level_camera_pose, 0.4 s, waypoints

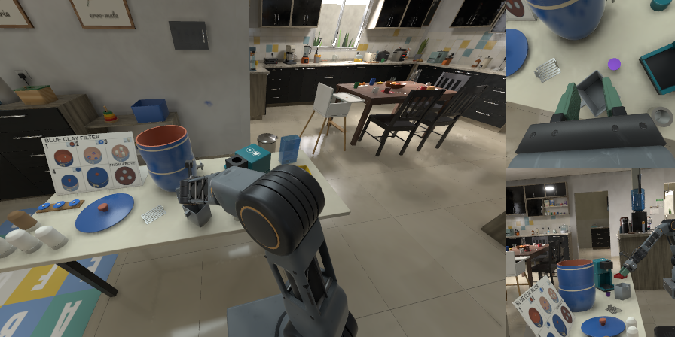R -247 490 472, -36 68 64, 89 3 46, 38. Base. Camera 666, 0 62 79, 100 0 0
R438622368464568564589503546038 B500500500

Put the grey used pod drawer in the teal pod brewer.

R433623362498569572600500502038
